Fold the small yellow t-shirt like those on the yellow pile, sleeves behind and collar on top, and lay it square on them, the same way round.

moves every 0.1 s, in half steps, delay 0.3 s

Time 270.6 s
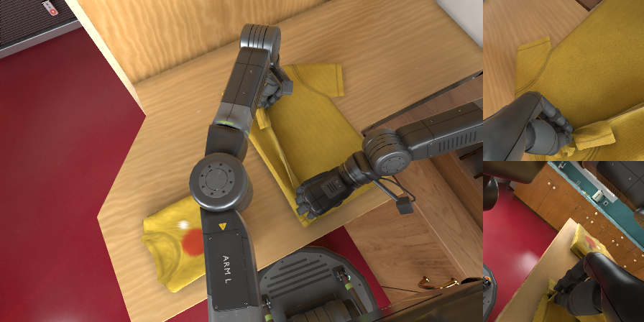C570 R537679283481598490415479451000t515540625i523551626m504551626r487547622l472549609e637612316 L512679356463591480420458457000t513459625i521449626m504447626r488453622l472451609e491626284

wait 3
Li498519492
hold
R499500498 L499498498
R502498499501502497500 L502496499501502497500
R504496500502502495500 L504494500
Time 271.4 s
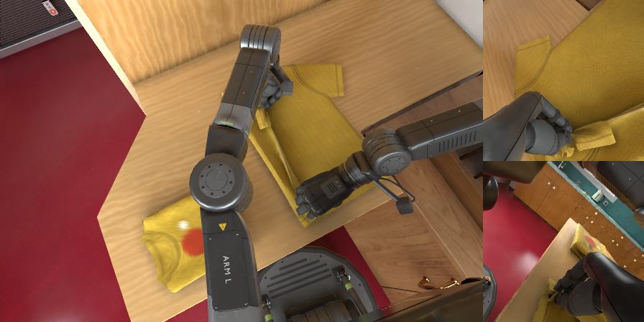C570 R537679283481598490415479451000t515540625i523552626m504551626r487546622l472549609e637612316 L512679356463591480420458457000t513459625i521449626m504447626r488453622l472451609e490626284

R505494502502500495500 L506492500502500495500
R505494502502500495500 L506492500502500495500
R505494502 L504492500504500494500
R504496498501500497500 L504494500
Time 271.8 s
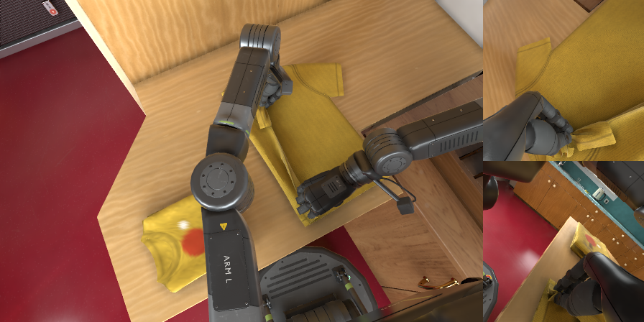C570 R538679283483598491415481452000t515540625i523551626m504551626r487547622l472549609e637611316 L513679357463591481419459458000t513459625i521449626m503447626r488453622l472451609e491626284

hold
hold
L498496496
hold
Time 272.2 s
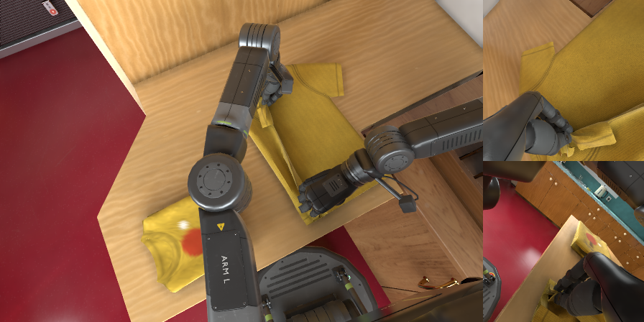C570 R539678284485599491414483452000t515540625i523551626m504551626r487547622l472549609e637610315 L514678357466592482418462457000t513459625i521449626m503447626r488453622l472451609e490626284

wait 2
R497498497 L498498494
L496498495
R497498497 L496500495
hold
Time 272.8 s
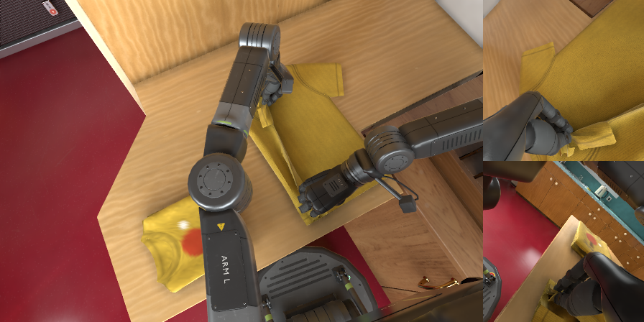C570 R539678284485599491414483451000t515540625i523551626m504551626r487547622l472549609e637609315 L514678357466593482418462457000t513459625i521449626m503447626r488453622l472451609e490625284

hold
hold
hold
hold
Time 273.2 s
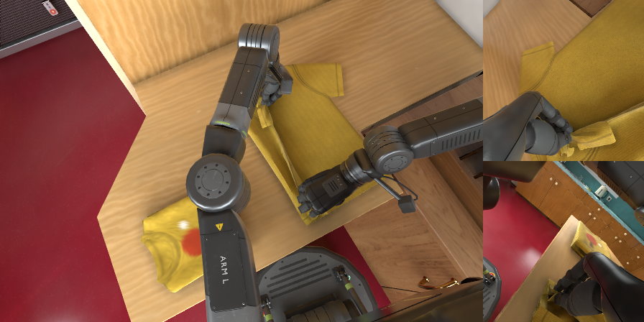C570 R539678284485599491414483451000t515540625i523551626m504551626r487547622l472549609e637609316 L514678357466592482418462457000t513459625i521449626m503447626r488453622l472451609e489626284

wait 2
R501498497501500497500t504532485i497481492r500501500 L501496497501500497500t506470486i499518492
R501496497503500497500t503521491i498491496m500497497r500506501l499505500 L501494497502500495500t505481492i499509496m501504497r499495500l499495500
R501496497504500494500t501501497i499504499m500508499r500512501l499513501 L501494497503500492500t503500498i501494501m501494499r500488500l499488501
R501496497504500494500t501489499i500513499m500509498r500516501l500516500 L501494497505500491500t503512500i501491499m501490499r500484501l500482500
R501496497505500491500t501486500i499514500m500512500r500511500l501511500 L504494498506500489500t503514500i501486500m500488499r501490500l501485500
R502498499507500491500t501486501i500512499m500511501r500507499l501506499e482472499 L502494499507500486500t502515501i500484500r500492499l501492499e476502495
R502498499506500489500t500494501i500504500m500506501r500505499l501504500 L504496500509500485500t500506500i500492500m500496500r500495499
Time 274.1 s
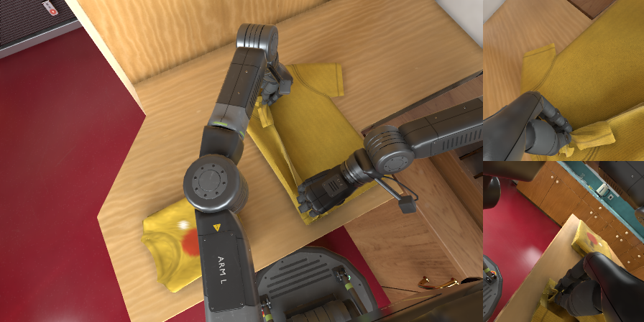C570 R539678284487599493414485451000t514541624i522554626m504553625r487552622l471554610e636608316 L514677357469594483417465457000t512459624i520447626m504445626r487448622l471446610e488626283

R502498499506500489500t500499500 L505496502510500483500t500501500i500499499
R504498500506500489500 L510498502509500481500m500501500
R508498503507500491500i500499500 L510498504509500481500i500502500
R510498504505500491500 L515498505510500483500
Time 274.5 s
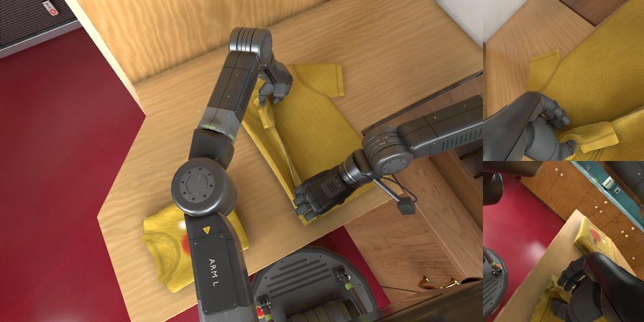C570 R540678284493600496413493451025t515527624i521567625m504566625r487564622l472566609e633603315 L515677358477597488415474455026t516474624i521431626m504433625r488436621l472432609e482627282

R512500503504500494500 L515496505510500483500
R513500505502500495500 L518496506507500486500
R514500507503500497500 L517498510506500489500
R514498507 L522498510505500491500
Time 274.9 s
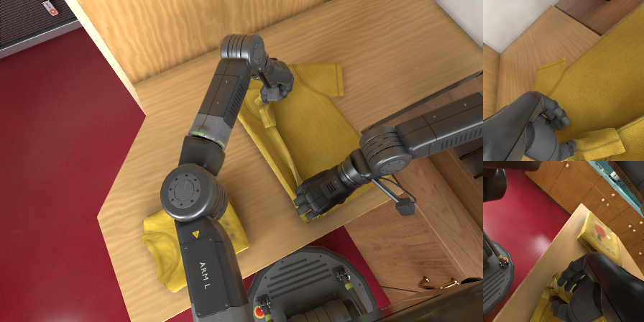C570 R542678285500600500413500451024t515527624i521566625m504566625r487566621l473568610e631599315 L518677360489599494412488454023t515473624i521434625m504434625r487434621l472432609e478630280

R516498508 L522498510505500491500
R518498507 L524498510
R518498507e521502493 L522498510
R516498506 L524498510
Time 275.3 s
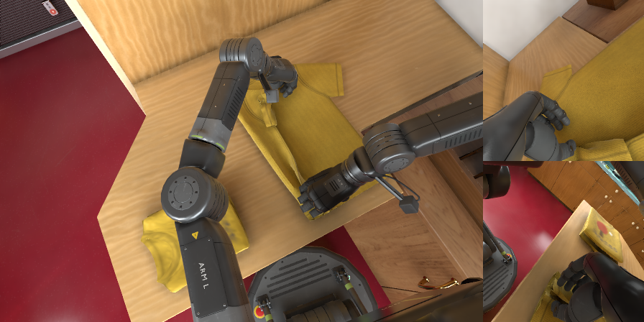C570 R544678287503600502413503451024t515527624i521566625m504566625r487567621l473568610e633599314 L522677362498600498411497454023t515473624i521434625m504434625r487434621l472432609e478632280

R516498506 L522496510e534486509
R516498506m500499500 L521496509e534484509
R516496508 L517494510e536484509
R514494507 L517492510e541488504
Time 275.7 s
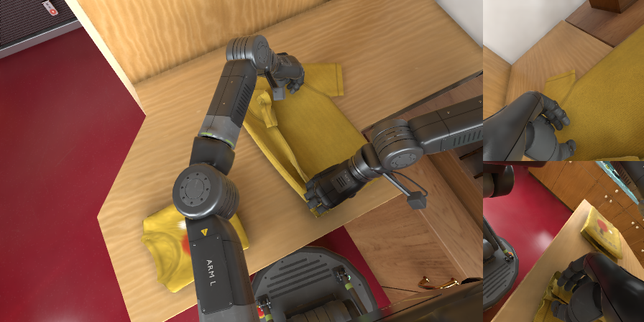C570 R548678289503600502413503451024t515527624i521566625m504566625r487567621l473568610e637600313 L527677364500600499411500454023t515473624i521434625m504434625r487434621l472432609e484632282

R511492506 L516490508e541488504
R510486504500500500500 L515486505
R510480504498500501500 L512482503
R508474503497500503500 L510476502
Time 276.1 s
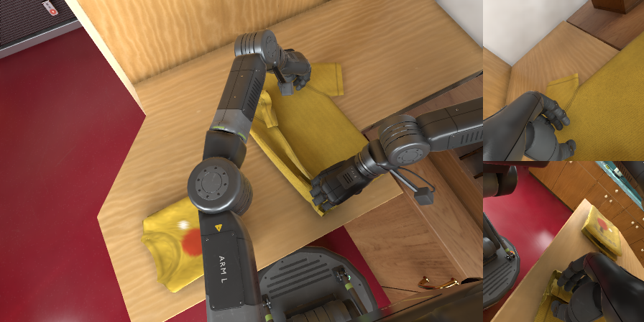C570 R551677291503600502413503451023t515527624i521566625m504566625r487567621l473568610e642601311 L531677367500600499411500454023t515473624i521434625m504434625r487434621l472432609e490629284

R508470503497500503500 L507470501
R504468500499500503500m500501500 L504466498
R502470499 L503468497
R499480498 L500480496
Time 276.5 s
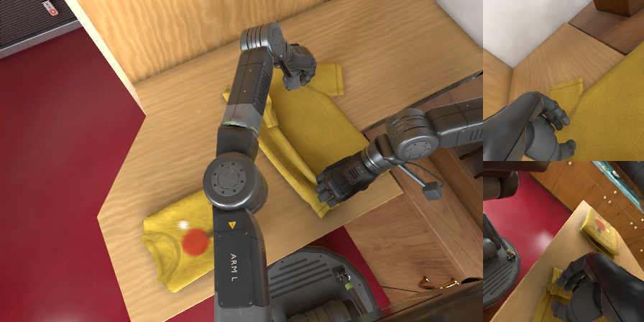C570 R554674292502600501413502451023t515527624i521566625m504565625r487567621l473568610e646602310 L534674369500600500411500454023t515473624i521434625m504434625r487434621l472432609e497626285

hold
hold
hold
hold
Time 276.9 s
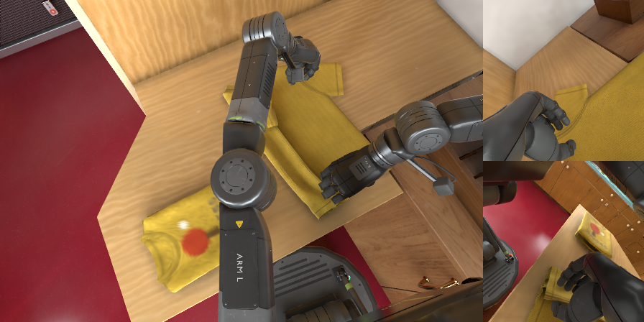C570 R554669292500600500413500451024t515527624i521566625m504566625r487567621l473568610e648601308 L535668369500600500411500454023t515473624i521434625m504434625r487434621l472432609e500623285

L500496494
Rt500499500i500502500m500501500r500502500l500502500 Lt500501500i500498500m500498500r500498500l501498500
R499496498t500496500i500504500m500504500r500504500l500505500 L495496493t500502500l501497500
R501494502 L491494493
R502490506 L482492488l500499500
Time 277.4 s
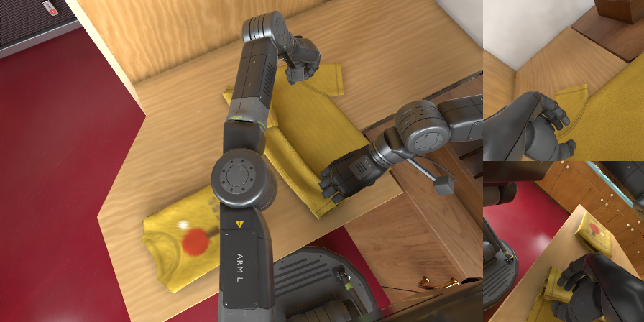C570 R554669293500600500413500451024t515527624i521566625m504566625r487567621l473568610e648601308 L535668369500600500411500454023t515473624i521434625m504434625r487434621l472432609e500623285

R504486509 L478490483
R504482516500502500500 L469486478502498499500e431502490
R506478519 L465482474e427498485
R506476524500504500500 L457480466e422498481
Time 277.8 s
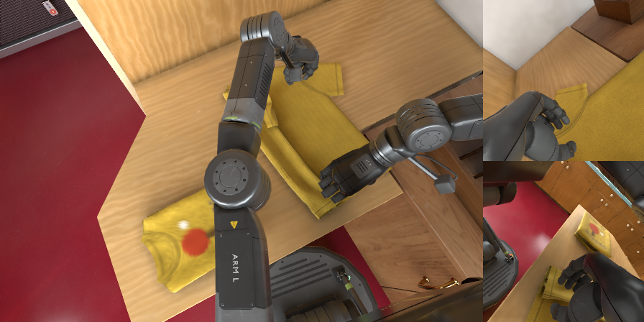C570 R555668293500600500413500451031t515524624i521570625m504570625r487570622l473573610e649601308 L533668368500600500411500454027t515474624i521432625m504432625r487432621l473430609e496623284

R507474527 L453480461499498498500e423500476
R503476533 L449478456
R500480535500502500500 L449478450499496498500
R494486537500504500500e493496503 L450480447
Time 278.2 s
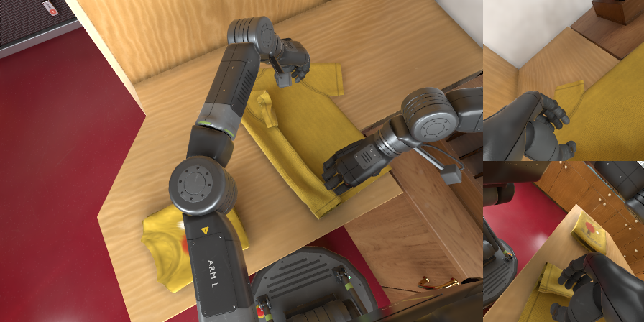C570 R556664297500600500412500452031t515524624i521570625m504570625r487570622l473573610e651601306 L527665364500600500412500453027t515474624i521432625m504432625r487432621l473430609e481624282

R491486541e487492505 L451484447500498500500
R488488544502502499500 L456486447
R487488547502502499500 L458488442
R487492547500504500500 L460492436
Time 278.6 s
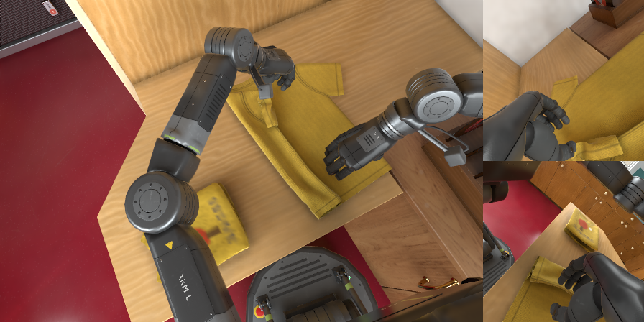C570 R556661304500600500411499454031t515524624i521570625m504570625r487570622l473573610e652601306 L517661355500600500413501451027t515474624i521432625m504432625r487432621l473430609e464624275

R487490547 L461492432
R485492547500502500500 L463492427e440498445
R483492548502502499500e473498513 L465492422
R483494548e471494512 L471492421
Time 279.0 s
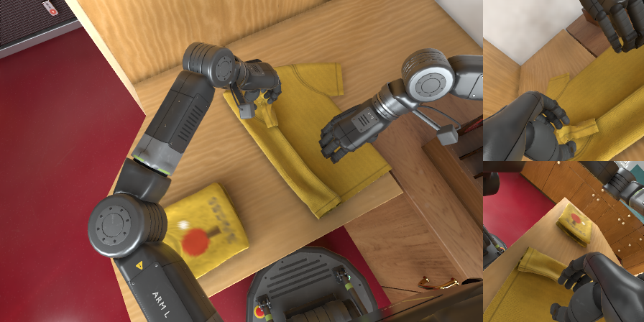C570 R554659314500600500411500455031t515524624i521570625m504570625r487570622l473573610e648601308 L508659344500600501413501451027t515474624i521432625m504432625r487432621l473430609e452624266

R484494546502504499500 L477492421
R484498546 L486496421
R483496546 L494494424
R479498543 L507496430498500501500
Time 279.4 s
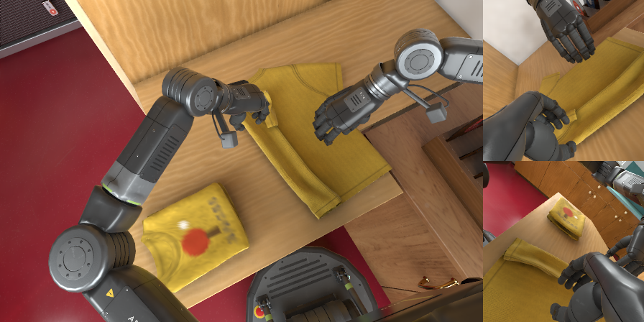C570 R551658324500600500410500457031t515524624i521570625m504570625r487570622l473573610e644601311 L501658330500600501413501451027t515474624i521432625m504432625r487432621l473430609e440623254

R476498545 L518498434497500503500
R473500544e455504517 L531498435496500506500e490486481
R469500546e452504516 L541500433494500507500e495482489
R468500544e452506514 L550500433494500507500
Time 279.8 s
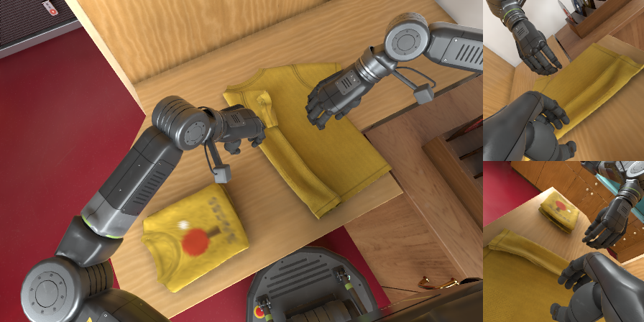C570 R548657333500600500409500458031t515524624i521570625m504570625r487570622l473573610e638602314 L500658315500600501413500451027t515474624i521432625m504432625r487432621l473430609e432624244

R466500543e446512516 L555502434495500509500
R466500538e447510514 L558502441495500509500
R465502534e446510512 L561502448495500509500
R463500531e446510510 L561500459495500509500
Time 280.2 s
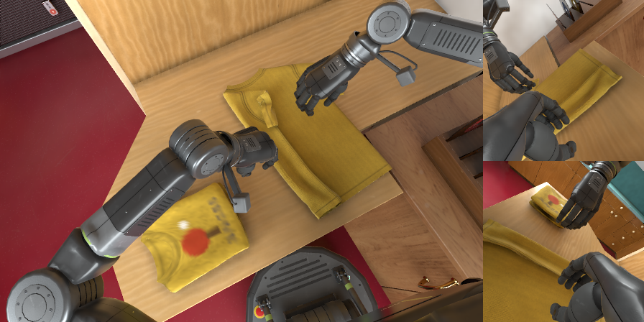C570 R542658343500600500409500458031t515524624i521570625m504570625r487570622l473573610e629603317 L507658302496600498413495451027t515474624i521432625m504432625r487432621l473430609e431621241

R463500526e447510507 L557502470493500509500
R465500521e450512506 L557506480493500509500
R466502517501498502500e453508502 L562508487493500509500
R465506510 L568510491494500511500
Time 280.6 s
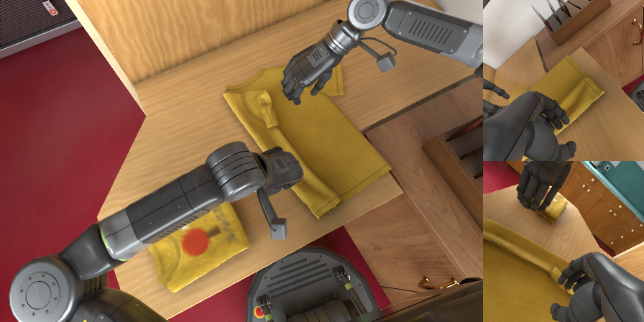C570 R535658350500600500409500458031t515524624i521570625m504570625r487570622l473573610e618605319 L518659291489599495414488451027t515474624i521432625m504432625r487432621l473430609e434618246

R459506506500496500500 L572512496494500511500
R457506501 L574514501494500511500
R455506497500496500500 L570516505494500511500
R459506496e454524500 L564516508495500509500
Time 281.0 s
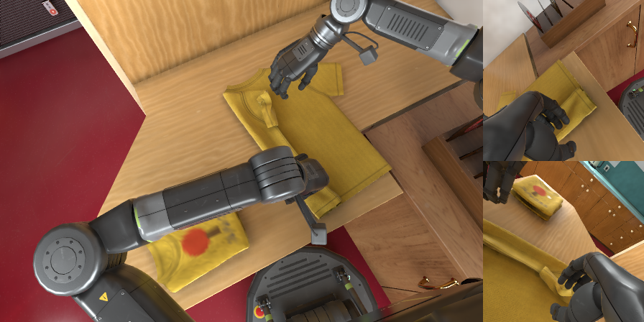C570 R528659354500600500410500457031t515524624i521570625m504570625r487570622l473573610e609607320 L529660288482598490415480451027t515474624i521432625m504432625r487432621l473430609e443614258

R463506494503496501500 L560514509497500508500
R469506494 L550512510496500506500
R474502494 L541508509498500505500
R480502493500500500500 L529504507499500503500e533496516
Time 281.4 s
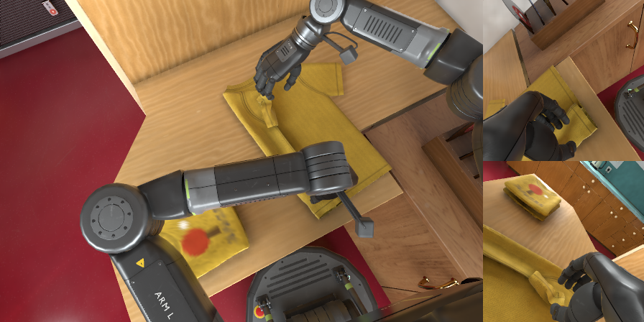C570 R519661354500600499411500455031t515524624i521570625m504570625r487571622l473573610e599610320 L543664289475596486417471453027t515474624i521432625m504432625r487432621l473430609e458612270

R487502495 L521502504e524494510
R494500496 L512500502500500500500
hold
hold
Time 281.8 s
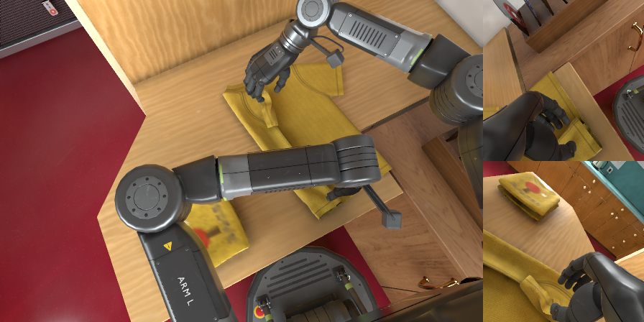C570 R513662354500600500411500454031t515524624i521570625m504570625r487571622l473573610e593612320 L551666291471594483418467453027t515474624i521432625m504432625r487432621l473430609e468612276

hold
hold
L499498498
hold
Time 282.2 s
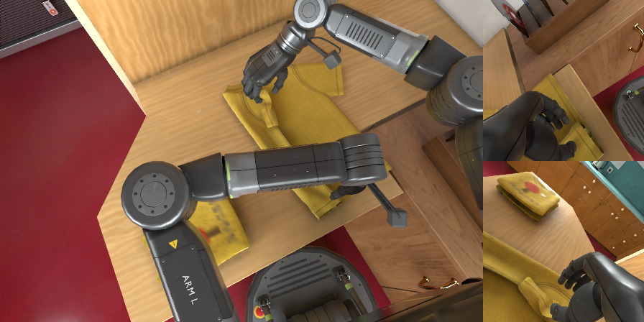C570 R513663354500600500411500454031t515524624i521570625m504570625r487571622l473573610e592612319 L553666292471594483418467453027t515474624i521432625m504432625r487432621l473430609e469611276

R501496497 L500498500
hold
R501496497
R501496497500498500500
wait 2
R498500496501502497500 L502500499499500503500
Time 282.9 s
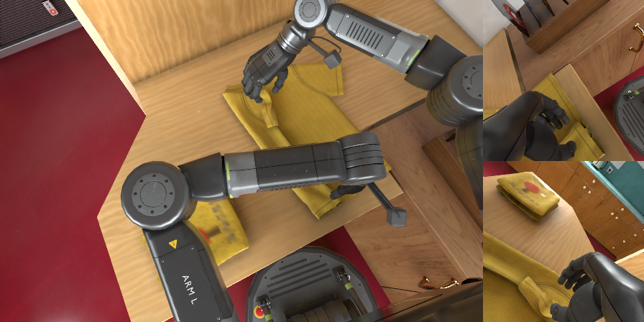C570 R513662354500600500411500454031t515524624i521570625m504570625r487571622l473573610e593612319 L553666292471594483418467453027t515474624i521432625m504432625r487432621l473430609e469611276

R498500494502504495500 L503500501499498503500
R495500493505506491500 L506500504498496505500
R494502492506508489500 L507502506496494506500
R493506490507508486500 L509506505494492507500
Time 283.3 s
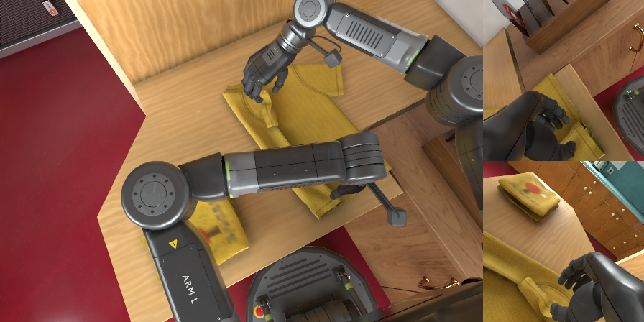C570 R513662354500600500412500453031t515524624i521570625m504570625r487571622l473573610e592612319 L553666292471594483418466453027t515474624i521432625m504432625r487432621l473430609e470611277

R494508492506510484500 L507510506494492507500
R495510493506510484500 L506512504497492508500
R495516493506510484500 L505514502497492508500
R497518493507510486500 L503514503497492508500
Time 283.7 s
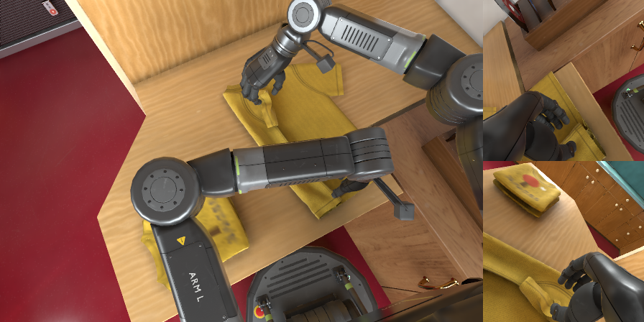C570 R512663353508600503410508458031t515524624i521570625m504570625r487571622l473573610e591610319 L554667293468592479421462451027t515474624i521432625m504432625r487432621l473430609e473611278

R498520494507510486500 L503516501494492507500
R498522496507510486500 L501518502494492507500
R497524497506510484500 L500520500497494508500
R497528497505508485500 L499522498498496505500
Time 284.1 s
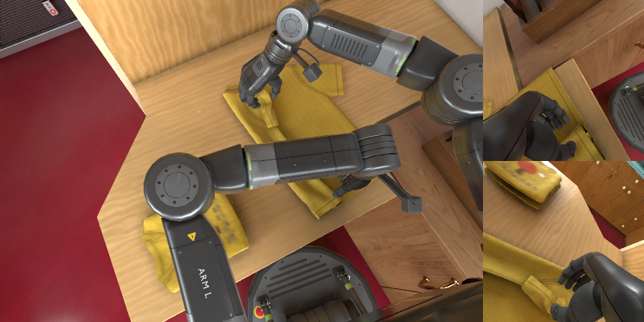C570 R512667352518598506408520465031t515524624i521570625m504570625r487571622l473573610e587609318 L555670294464590475426456448027t515474624i521432625m504432625r487432621l473430609e477611279

R499532498503506488500 L498522496497498503500
R501530497503504492500 L496520495
R502522499502504495500e491504495 L497514497499500503500
R501510497 L498506496
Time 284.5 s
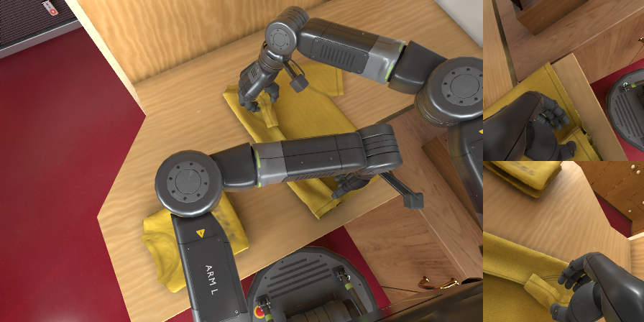C570 R511672352529595509409530472031t515524624i521570625m504570625r487571622l473573610e583609317 L555674294461587471431451447027t515474624i521432625m504432625r487432621l473430609e480613281

R501500497502500499500
R501498497
hold
hold
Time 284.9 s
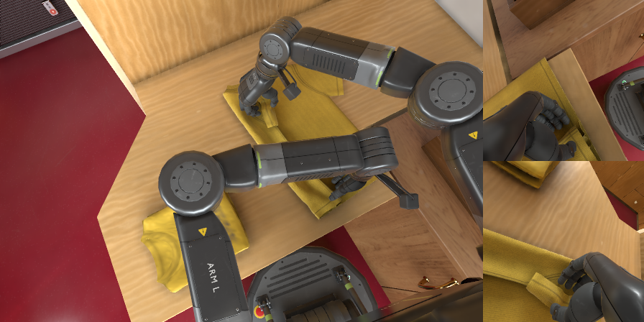C570 R512677352533594509410534474031t515524624i521570625m504570625r487571622l473573610e581610316 L554678294460586469432449447027t515474624i521432625m504432625r487432621l473430609e480615281

hold
Rt500503500i500497500m500497500r500497500l500498500 L499500498t500498500i500503500m500502500r500502500l500503500
R502500499t500505500i500495500m500495500r500495500l500496500 L497502497t500495500i500505500m500504500r500505500l500505500
R504500498m500495500 L496502495i500505500m500504500
R504500500t500504500i500495500m500495500r500495500l500495500 L496502495t500496500i500506500m500505500r500505500l500505500
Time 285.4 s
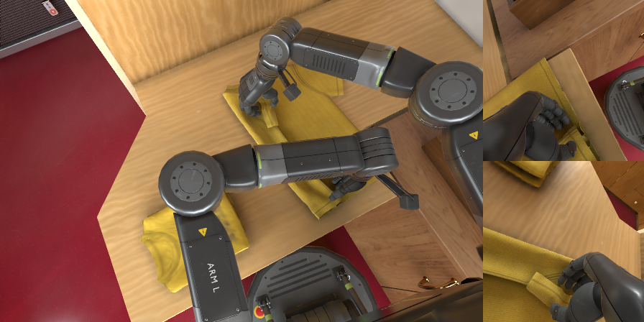C570 R512677352533594509410534474031t515524624i521570625m504570625r487570622l473573610e581610316 L554677294460586469432450447027t515474624i521432625m504432625r487432621l473430609e480615281

R504500498t500504500i500495500m500495500r500495500l500495500 L496502495t500496500i500505500m500504500r500505500l500505500
R502500499i500495500m500495500r500495500l500494500 L496502495i500506500m500504500r500505500l500505500
R502500499t500503500i500495500m500495500r500495500l500494500 L496500495t500496500i500506500m500505500r500505500l500505500
R502500499t500504500i500495500m500495500r500495500l500494500 L496500495501500497500t500496500i500506500m500505500r500505500l500505500
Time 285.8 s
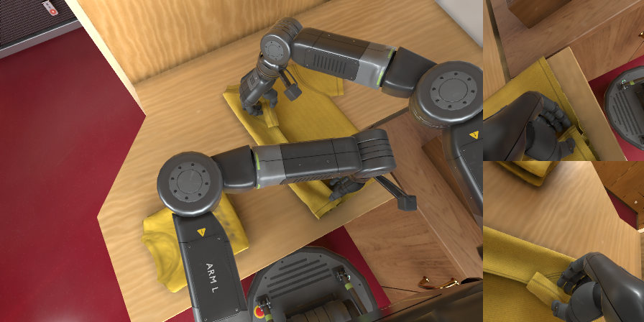C570 R512677352533594509410534474020t515529624i521564625m504564625r487565622l472568610e582610316 L554678293460586469432450447016t515469624i521439626m504438625r487437621l473436609e480615281

Ri500495500m500495500r500495500l500494500 Lt500496500i500506500m500505500r500505500l500505500
Rt500504500i500494500m500495500r500495500l500494500 L498500496t499496500i500506499m500505500r500505500l500505500
R501498497t500504500i500494500m500495500r500495500l500494499 Lt499496500i500507498m500505500r500505500l500505500
Rt500504500i500494500m500495500r500495500l500494499 Lt500495500m500505500r500505500l500505500
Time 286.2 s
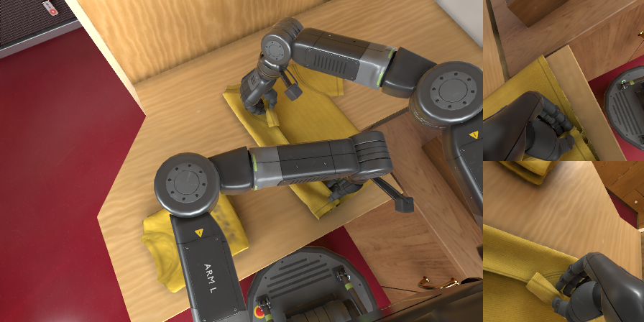C570 R513678353533594509410534474010t515533624i521558626m504558625r487558622l472560610e582611316 L553679293461587469431450447005t516465624i521446626m504443625r487444622l472442609e478615281

Rt499504500i500494499m500494500r500495500l500494500 Lt500494500m500505500r500505500l500505500
Rt499505500i500494499m500494500r500495500 Lt501493500m500505500r500504500
Rt500506500r500495500l501497500 Lt501494499i499501500m500501500
Rt500507499 Lt502484494i499507497m501504497
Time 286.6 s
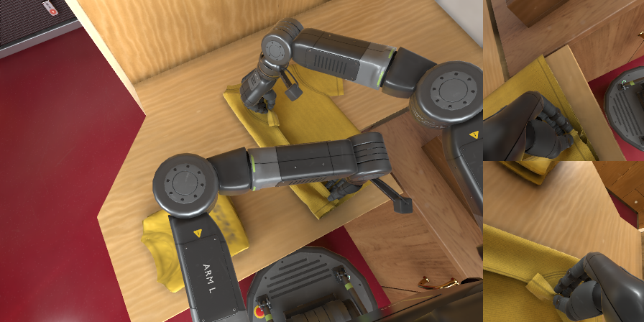C570 R513678353533594509410534474000t516537624i521552626m504552626r487552622l472553609e582611316 L553679293461587470431451447000t514463625i522450625m504449626r487450622l472448609e478616280

Rt501510497i499495498m500496498 Lt503473488i498514494m501508495
Rt502521491i498488495m501493496 Lt505466484i498518492m501510495
Rt504531486i498483493m501490495
Rt504533485i498481492m502490495
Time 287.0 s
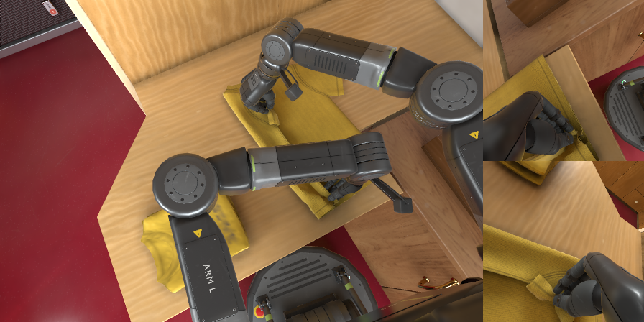C570 R513678353533594509410534474000t515537626i522551626m504549627r487547622l473549609e582611316 L553679293461587470431451447000t514461625i521449626m504450626r487453622l472451609e478616280

Rt505532485m502491495
hold
hold
hold
hold
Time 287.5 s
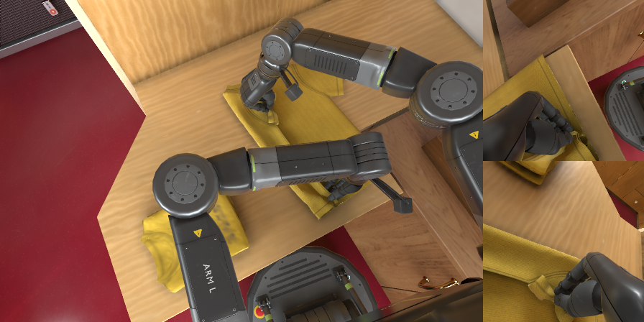C570 R513678353533594509410534474000t515539625i521549625m507548626r487547622l473549609e582611316 L553679293461587470431451447000t514460625i521449626m504451626r487453622l472451609e478616280

hold
R501494497 L498492496
R501488497 L496486495502502499500
R499480498499500503500 L491476493505504496500e484484492
R498474496 L487468490508504492500
R496466495499500503500 L481462486509504490500
R495462493499498503500 L478462483508504488500
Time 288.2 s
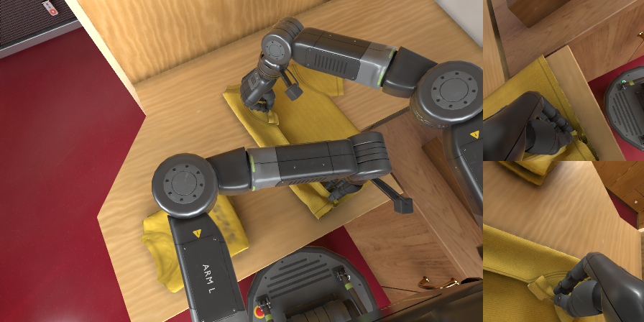C570 R513677353533594509410534474000t515539625i521549625m507548626r487547622l473549609e582610316 L552678292461587470431451447000t514460625i521449626m504451626r487453622l472451609e477615280

R492462492499498503500 L476466484509506485500
R491462493499498503500 L478472483509506485500
R488464492498500505500 L478478483509506485500
R487462490498500505500 L478480483509504485500
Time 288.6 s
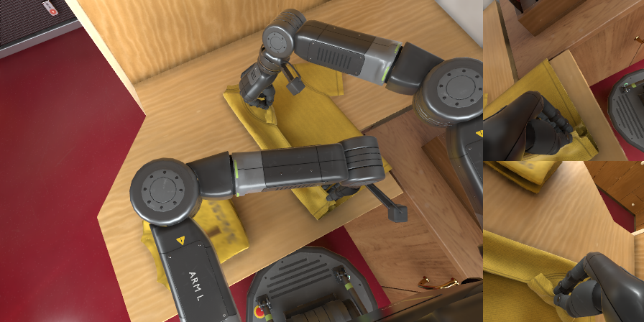C570 R512671352531595509409533474000t515539625i521549625m507548626r487547622l473549609e583608316 L549672291466591476427458447000t514460625i521449626m504451626r487453622l472451609e470612277

R486462488498498505500 L476482484509504485500
R484462487500498504500 L476484484509504485500
R480466484498498505500e487486490 L475490482509506485500
R480470483498500505500 L475494482511506485500
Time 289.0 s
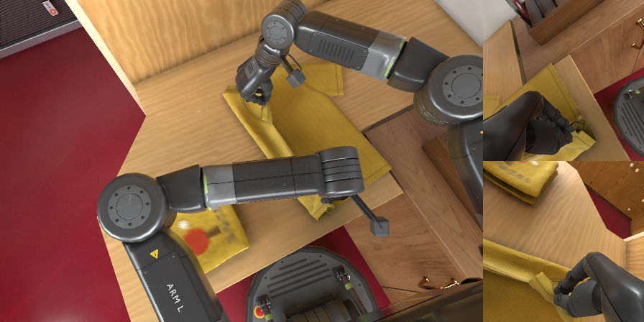C570 R510665351528596508408530473000t515539625i521549625m507548626r487547622l473549609e582606316 L545667288475595483421470447000t514460625i521449626m504451626r487453622l472451609e460612272

R478474483498500505500 L475496482511504485500e452516457
R478478483499498507500 L475498482509502485500e450514454
R477484481499498507500 L474500480509502485500
R476488480499500507500 L474504479509502485500
